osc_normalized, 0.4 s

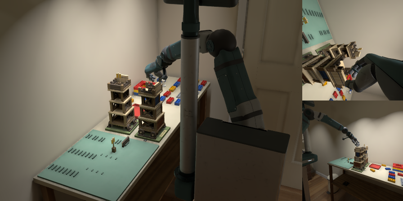R 440 548 330, 56 5 -83, -4 100 3, 19, tips 15 30 124, 21 64 125, 4 64 125. Base. Camera -860 -140 931, 79 44 -44, 47 -88 -3

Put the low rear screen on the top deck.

[-0.412, 0.246, -0.004, 0.004, 0.185, 0.015, 0.60, 0.000, 0.000, 0.000, 0.000, 0.000, 0.000, 0.000, 0.000, 0.000, 0.000, 0.000, 0.000]
